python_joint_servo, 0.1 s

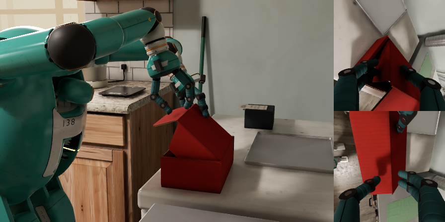R joints 104 47 -64 108 81 -95 82, 484 -48 205, 35 1 -94, 94 1 35, 38, tips 0 -28 145, 12 27 147, -12 27 147. L joints 85 64 -64 123 -121 66 37, 518 89 143, 56 -31 -77, 48 -63 60, 46, tips 0 32 146, 12 -31 146, -12 -31 147. Torso joints 462. Base. Camera 774 -1059 435, -29 93 -23, 95 30 -1
right.servo_j([1.821, 0.819, -1.123, 1.886, 1.418, -1.662, 1.430])
right.gripper.move(0.038)
right.move_thumb(0.000, -0.028, 0.145)
right.move_index(0.012, 0.027, 0.147)
right.move_middle(-0.012, 0.027, 0.147)
left.servo_j([1.485, 1.108, -1.112, 2.144, -2.118, 1.155, 0.637])
left.gripper.move(0.046)
left.move_thumb(0.000, 0.032, 0.146)
left.move_index(0.012, -0.031, 0.146)
left.move_middle(-0.012, -0.031, 0.147)
torso.move(0.462)
base.move(0.000, 0.000, 0.000)

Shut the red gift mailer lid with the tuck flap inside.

right.servo_j([1.789, 0.796, -1.146, 1.870, 1.372, -1.633, 1.435])
right.gripper.move(0.037)
left.servo_j([1.485, 1.110, -1.112, 2.139, -2.114, 1.155, 0.632])
left.gripper.move(0.031)
left.move_thumb(0.000, 0.029, 0.146)
left.move_index(0.012, -0.032, 0.146)
left.move_middle(-0.012, -0.028, 0.146)
